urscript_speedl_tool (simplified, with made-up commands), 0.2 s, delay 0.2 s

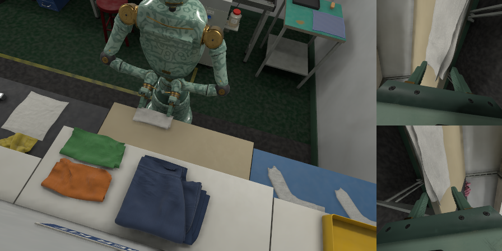R -187 1181 728, -24 43 -87, -12 -90 -41, 58. L -5 1184 677, -24 45 -86, 12 89 43, 59. Base. Camera 1198, 9 89 46, 99 -10 0

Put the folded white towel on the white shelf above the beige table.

right: speedl(in_tool([0.000, -0.009, 0.005, 0.00, 0.00, 0.00]), a=5)
right: rq_move(173)
left: speedl(in_tool([-0.001, 0.010, 0.002, 0.00, -0.02, -0.01]), a=5)
left: rq_move(171)
set_base([0.000, 0.000, 0.00])
